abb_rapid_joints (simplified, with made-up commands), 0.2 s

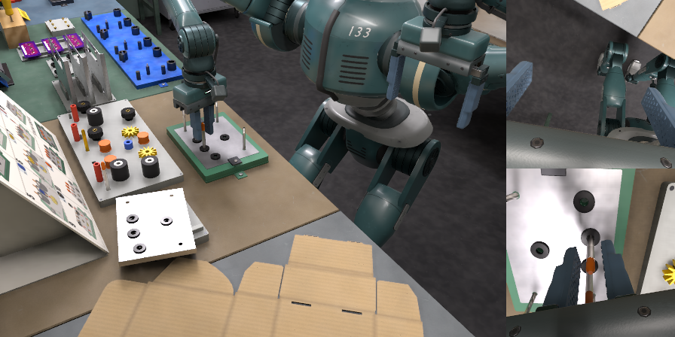R joints 124 35 -120 115 -68 71 -21, 394 -131 70, 0 0 -100, 100 0 0, 22. L joints 156 66 -115 111 -52 115 -133, 309 319 284, 0 0 -100, 0 -100 0, 110. Torso joints 254. Base. Camera 970 606 657, -57 -57 -60, -71 70 0
T_ROB_R: MoveAbsJ [123.7,34.9,-120.0,115.1,-68.0,71.3,-20.8], v10, fine, tool0;
T_ROB_R: g_MoveTo 22.5;
T_ROB_L: MoveAbsJ [155.9,66.2,-114.7,110.8,-52.4,114.7,-132.6], v10, fine, tool0;
T_ROB_L: g_MoveTo 110.0;
Set_torso [253.6];
Set_base [0.0,0.0,0.0];

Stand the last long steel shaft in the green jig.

T_ROB_R: MoveAbsJ [126.3,35.4,-117.3,112.9,-64.3,75.6,-22.8], v200, fine, tool0;
Set_base [-0.1,0.0,0.0];
